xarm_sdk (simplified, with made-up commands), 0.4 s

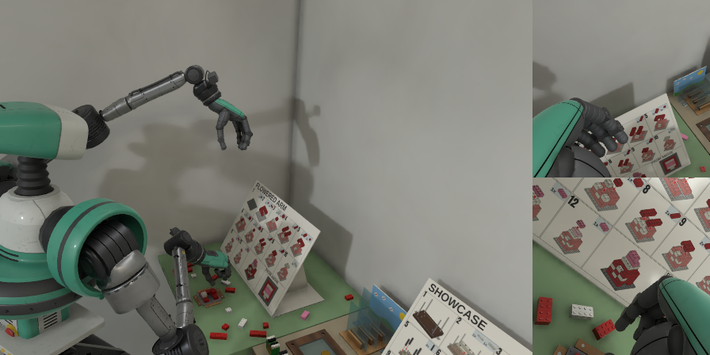R 464 -172 59, 13 -5 -99, 86 -49 14, 14, tips 15 26 125, 15 67 126, 6 43 74, -10 40 66, -22 40 59. L 508 -197 500, -27 -22 -94, -82 57 10, 45, tips 15 -17 124, 21 -77 125, 4 -77 125, -13 -77 122, -28 -80 109. Base. Camera -427 -862 878, 79 47 -38, 52 -85 3
right.set_servo_cartesian([463.9, -171.8, 59.1, 171.9, -1.1, 60.3])
right.set_gripper_position(123)
right.move_thumb(15.1, 26.4, 124.6)
right.move_index(15.3, 67.2, 125.8)
right.move_middle(6.5, 43.3, 74.0)
right.move_ring(-10.0, 40.0, 66.0)
right.move_little(-21.6, 39.6, 59.1)
left.set_servo_cartesian([508.4, -197.1, 500.2, 173.7, -19.6, -122.6])
left.set_gripper_position(397)
left.move_thumb(15.2, -17.1, 124.3)
left.move_index(20.8, -77.1, 124.9)
left.move_middle(3.7, -76.8, 125.0)
left.move_ring(-12.9, -77.4, 121.7)
left.move_little(-27.9, -79.6, 109.4)
base.move(0.0, 0.0, 0.0)

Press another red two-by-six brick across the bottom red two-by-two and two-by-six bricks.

right.set_servo_cartesian([446.2, -187.1, 65.2, 173.4, -1.2, 56.1])
right.set_gripper_position(233)
right.move_thumb(15.1, 15.9, 124.3)
right.move_index(15.3, 77.4, 125.8)
right.move_middle(6.3, 43.4, 73.9)
right.move_ring(-10.1, 39.9, 66.0)
right.move_little(-21.3, 39.5, 58.9)
left.set_servo_cartesian([509.5, -197.2, 499.5, 173.6, -19.7, -122.6])
left.set_gripper_position(399)
left.move_thumb(15.1, -17.2, 124.3)
left.move_index(20.8, -77.6, 124.8)
left.move_middle(3.7, -76.7, 124.9)
left.move_little(-28.0, -79.3, 109.3)
